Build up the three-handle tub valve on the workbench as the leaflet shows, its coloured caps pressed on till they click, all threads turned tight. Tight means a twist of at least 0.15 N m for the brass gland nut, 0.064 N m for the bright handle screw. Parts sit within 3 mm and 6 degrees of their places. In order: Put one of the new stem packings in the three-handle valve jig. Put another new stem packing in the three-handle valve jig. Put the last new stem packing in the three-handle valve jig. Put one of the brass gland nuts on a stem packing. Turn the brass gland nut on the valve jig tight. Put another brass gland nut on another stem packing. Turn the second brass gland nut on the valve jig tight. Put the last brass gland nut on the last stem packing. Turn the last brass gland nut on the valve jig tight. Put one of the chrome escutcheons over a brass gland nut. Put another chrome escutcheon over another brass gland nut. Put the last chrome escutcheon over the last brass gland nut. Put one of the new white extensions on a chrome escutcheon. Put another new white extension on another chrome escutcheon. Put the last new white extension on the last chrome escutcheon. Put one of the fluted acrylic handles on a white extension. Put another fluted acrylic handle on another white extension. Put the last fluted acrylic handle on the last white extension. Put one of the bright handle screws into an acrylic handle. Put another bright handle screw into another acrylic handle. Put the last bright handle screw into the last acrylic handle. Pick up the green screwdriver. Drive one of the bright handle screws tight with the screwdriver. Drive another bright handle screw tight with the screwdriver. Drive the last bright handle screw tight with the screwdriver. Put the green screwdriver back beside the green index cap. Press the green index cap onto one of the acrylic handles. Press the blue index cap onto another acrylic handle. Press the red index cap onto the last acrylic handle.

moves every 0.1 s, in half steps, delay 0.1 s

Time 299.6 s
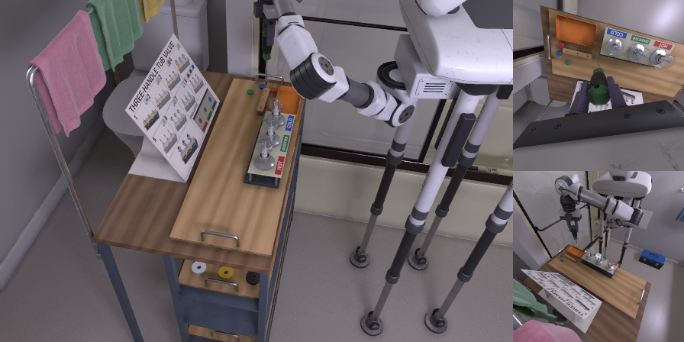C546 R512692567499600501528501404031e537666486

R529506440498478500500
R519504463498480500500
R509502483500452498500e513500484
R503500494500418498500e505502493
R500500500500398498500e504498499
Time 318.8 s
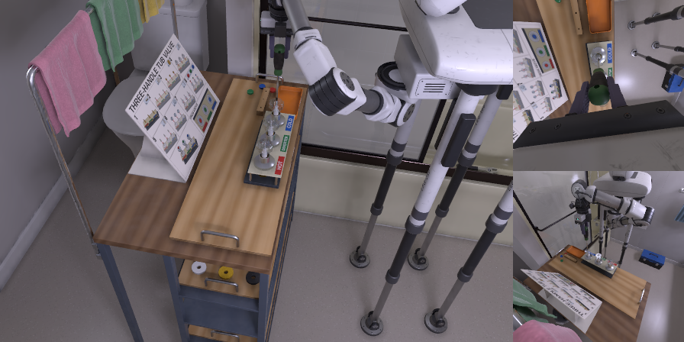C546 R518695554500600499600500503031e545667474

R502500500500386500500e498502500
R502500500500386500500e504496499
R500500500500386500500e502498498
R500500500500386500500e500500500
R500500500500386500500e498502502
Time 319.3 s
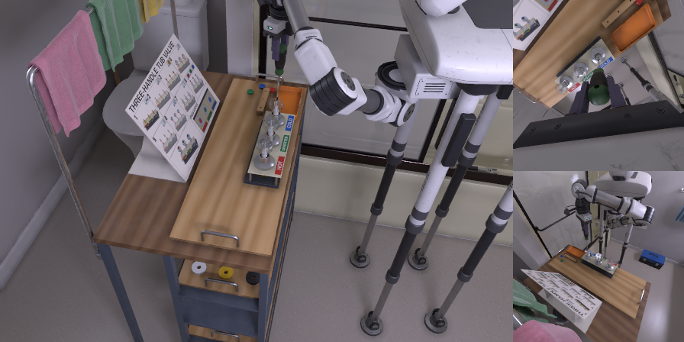C546 R519695554500600500552500586031e545667473

R502500500500386500500e496504501
R502498500500386500500e496502501
R500500502500386500500e504494501
R500502502500394500500e506492501
R500506500500430500500e502498500
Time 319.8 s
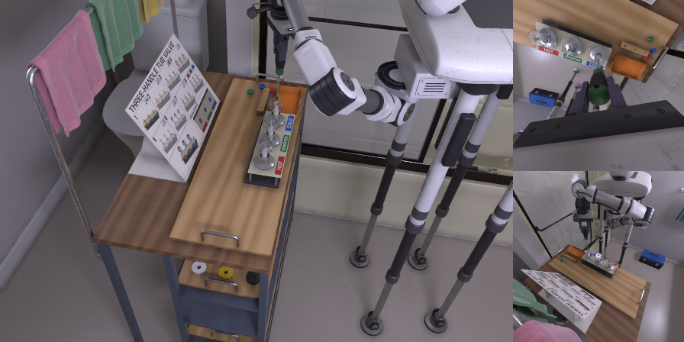C546 R519695554500600500457500590031e545667473

R500510500500478500500
R498510500500540500500
R500504500500586500500
R500502500500610500500
R500502498500616500500e470538507
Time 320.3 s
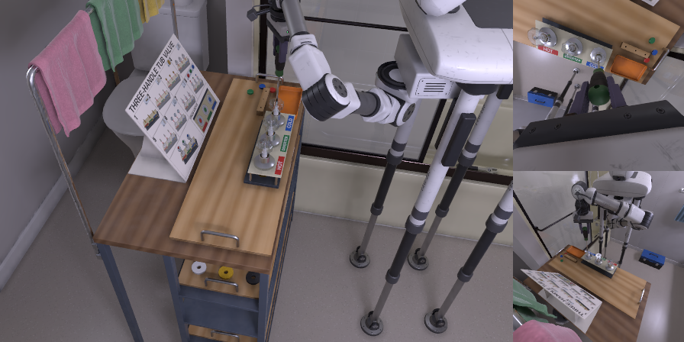C546 R519697554500600499473500596031e542671474

R498502498500616498500e487520502
R498502498500616498500e496508499
R500502500500616500500e498502500
R500502500500616500500e504494499
R500502500500614500500e504494499
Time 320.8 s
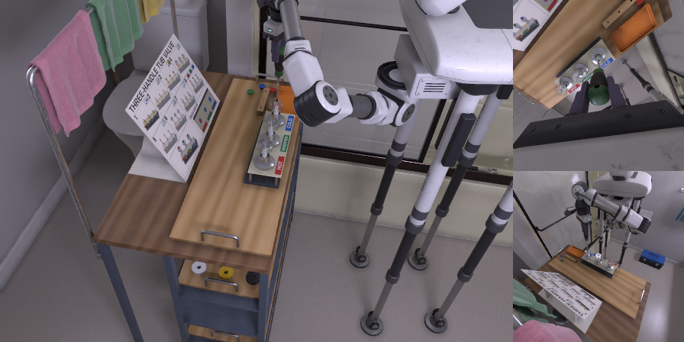C546 R519697554500600500568500574031e537677475

R498502500500614500500e500502500
R498502500500616500500e496506501
R498502500500616500500e498502502
R500502500500616500500e504494499
R500502500500616502500e504494499
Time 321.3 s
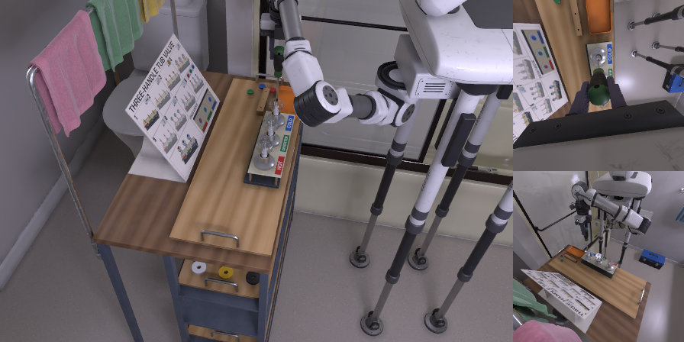C546 R518697554500600500598500482031e537677475

R500502500500616502500e498502502
R498502500500616500500e493506503
R498502500500616500500e498502502
R498502500500616502500e500500502
R500502502500614502500e504494499
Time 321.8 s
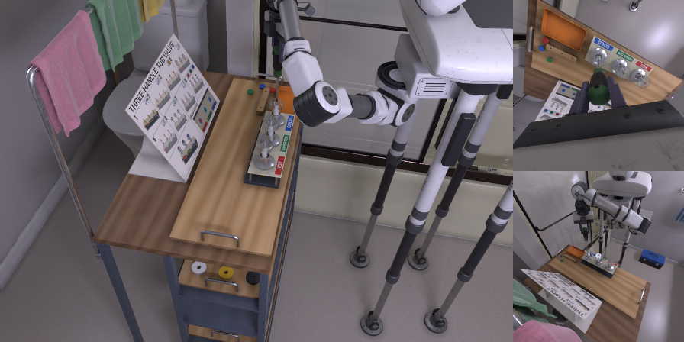C546 R518697554500600500537500407031e537677475

R500502502500614502500e502496500
R500502502500616502500e500500502
R500502500500616500500e498504500
R498502500500616500500e485518505
R500502500500608500500
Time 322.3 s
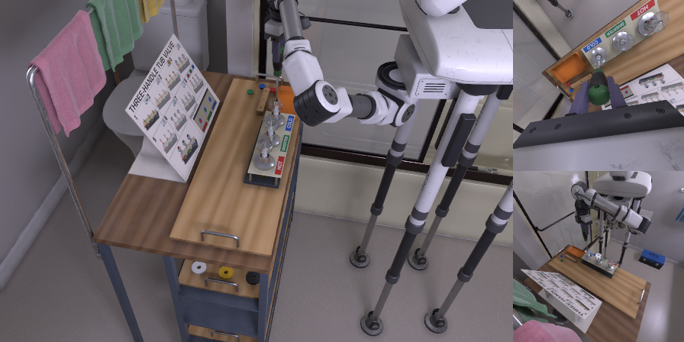C546 R519697554500600500442500419031e537677475

R500502500500572500500e476532510
hold
hold
hold
R498502500500500500500
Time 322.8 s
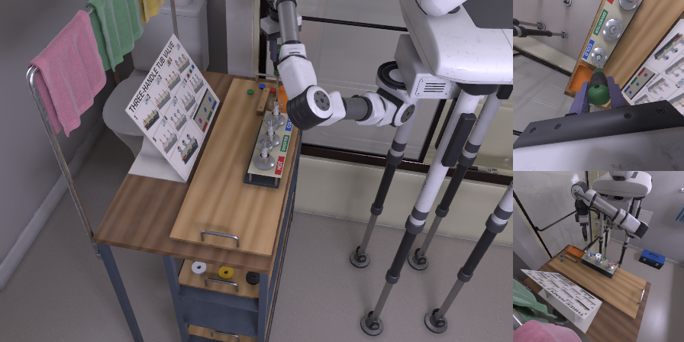C546 R519697554500600500413500450031e533682477

hold
hold
R500496500500490502500
R500490500500478502500
R500488500500442500500
